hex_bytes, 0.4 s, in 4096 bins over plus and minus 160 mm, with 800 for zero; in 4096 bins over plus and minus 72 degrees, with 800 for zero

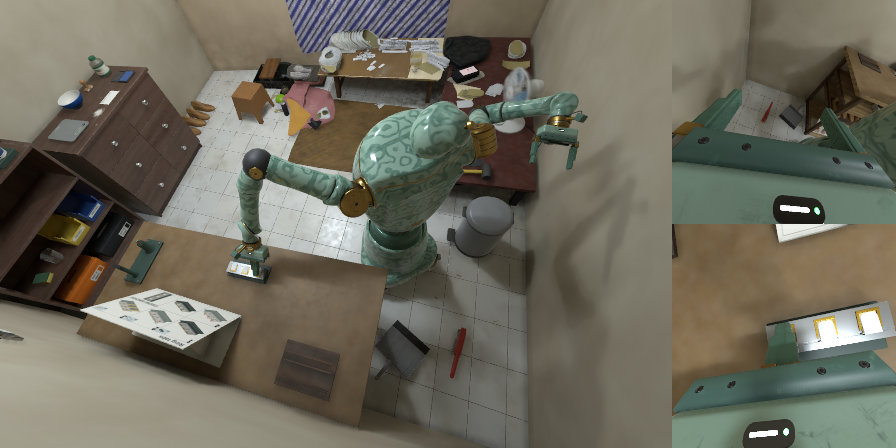R -479 1085 388, -14 82 -55, -97 0 25, 0. L 625 920 677, -25 44 -86, -97 -14 21, 110. Base. Camera 1141, -13 87 47, 99 14 0

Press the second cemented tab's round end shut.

7E580483A800800800FF7800800800800800800000800800800
